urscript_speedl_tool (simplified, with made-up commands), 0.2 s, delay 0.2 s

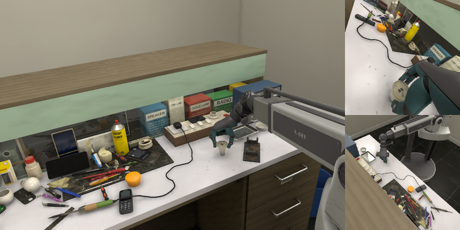R 164 597 914, -3 100 -8, -94 0 33, 41, tips 15 16 122, 24 73 123, 6 71 123, -8 29 71, -17 31 62. Camera 653, -4 43 90, 100 8 0

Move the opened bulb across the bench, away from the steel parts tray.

speedl(in_tool([0.081, -0.026, -0.020, 0.00, 0.00, 0.00]), a=5)
rq_move(184)
set_thumb([0.000, 0.000, 0.000])
set_index([0.000, 0.000, 0.000])
set_middle([0.000, 0.000, 0.000])
set_ring([0.000, 0.000, 0.000])
set_little([0.000, 0.000, 0.000])
